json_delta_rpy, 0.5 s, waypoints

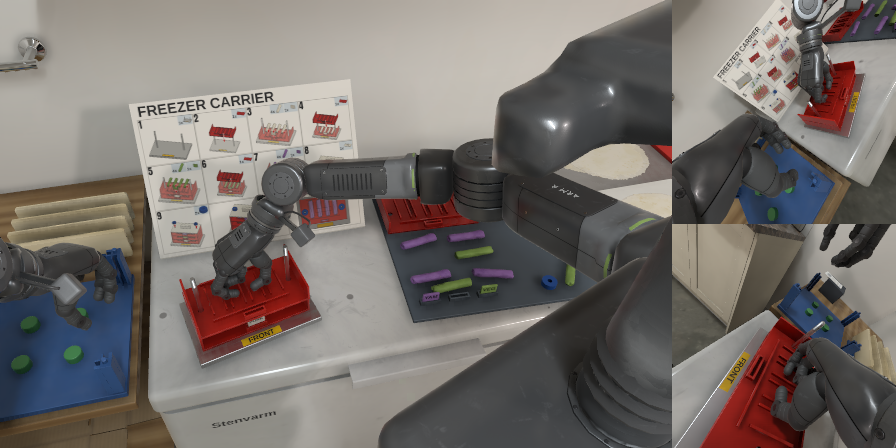R 533 60 56, -6 0 -100, 13 99 0, 9, tips 18 30 107, 17 64 108, 7 43 72, -10 40 62, -22 40 56. L 515 282 192, 0 -1 -100, -68 73 -1, 31, tips 15 -24 124, 23 -70 125, 6 -70 125, -10 -40 66, -21 -39 60. Base. Camera -43 246 782, 61 -39 -69, -54 -84 0

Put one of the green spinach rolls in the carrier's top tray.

{"right": {"position": {"x": -16.3, "y": -25.2, "z": 60.0}, "rotation": {"roll": -0.2, "pitch": -0.7, "yaw": 0.0}, "grip": 0.10, "thumb": {"thumb_x": 0.0, "thumb_y": 0.0, "thumb_z": 0.2}, "index": {"index_x": -0.1, "index_y": 0.1, "index_z": 0.0}, "middle": {"middle_x": -1.0, "middle_y": 0.0, "middle_z": 2.2}, "ring": {"ring_x": 0.0, "ring_y": 0.4, "ring_z": 3.4}, "little": {"little_x": 0.0, "little_y": 0.1, "little_z": 2.4}}, "left": {"position": {"x": 0.0, "y": -0.3, "z": 0.6}, "rotation": {"roll": 0.1, "pitch": 0.0, "yaw": 0.0}, "grip": 0.33, "thumb": {"thumb_x": 0.1, "thumb_y": 0.3, "thumb_z": 0.1}, "index": {"index_x": 0.5, "index_y": -0.8, "index_z": -0.2}, "middle": {"middle_x": -0.2, "middle_y": -0.3, "middle_z": 0.5}, "ring": {"ring_x": -0.2, "ring_y": 0.7, "ring_z": -0.5}, "little": {"little_x": 0.2, "little_y": 0.0, "little_z": 0.1}}, "base": {"forward": -0.1, "left": 0.2, "turn_left": 0.0}}
